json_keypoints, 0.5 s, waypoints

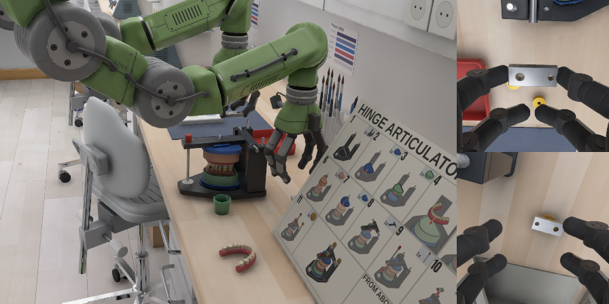R 566 -55 937, 1 0 -100, 96 27 1, 52, tips 18 -34 147, 18 34 147, -18 34 147, -18 -33 147. L 501 181 990, 0 0 -100, -100 1 0, 36, tips 18 26 147, 18 -27 146, -18 -10 141, -18 10 141. Base. Camera 150 -924 1396, 27 87 -41, 96 -28 4
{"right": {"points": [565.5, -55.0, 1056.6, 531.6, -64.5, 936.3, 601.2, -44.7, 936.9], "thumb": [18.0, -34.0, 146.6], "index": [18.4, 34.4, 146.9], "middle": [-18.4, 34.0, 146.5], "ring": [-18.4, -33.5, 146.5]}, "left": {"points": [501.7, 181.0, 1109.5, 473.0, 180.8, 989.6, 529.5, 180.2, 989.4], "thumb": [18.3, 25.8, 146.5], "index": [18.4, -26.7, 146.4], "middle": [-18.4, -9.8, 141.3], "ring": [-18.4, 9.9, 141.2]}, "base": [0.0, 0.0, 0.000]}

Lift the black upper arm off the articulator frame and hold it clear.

{"right": {"points": [481.7, 12.5, 1130.0, 459.6, -16.2, 1010.1, 503.9, 40.8, 1010.0], "thumb": [18.0, -33.9, 146.6], "index": [18.4, 34.1, 146.9], "middle": [-18.4, 34.3, 146.5], "ring": [-18.4, -33.1, 146.7]}, "left": {"points": [489.4, 283.7, 1030.5, 468.3, 283.8, 910.5, 509.8, 283.4, 910.4], "thumb": [18.3, 12.3, 142.4], "index": [18.4, -8.1, 140.7], "middle": [-18.4, -10.0, 141.4], "ring": [-18.4, 10.2, 141.3]}, "base": [0.1, 0.0, 0.000]}
